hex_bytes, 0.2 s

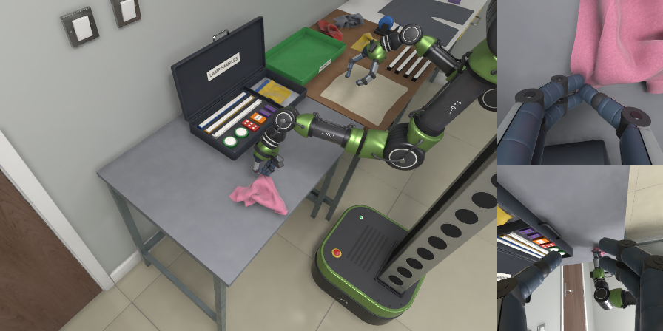R 451 738 1066, -53 74 -40, 60 0 -80, 41, tips 0 -29 146, 12 28 146, -12 28 147. L 108 908 724, 6 100 4, -86 8 -50, 0, tips 0 7 145, 12 -4 147, -12 -4 147. Base. Camera 1761, 4 77 63, 100 -5 0

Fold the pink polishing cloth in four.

800800800800800800ADA8008008008008008008008008007FD7F37C07FC800817FFF800800800800800800800800800800800800
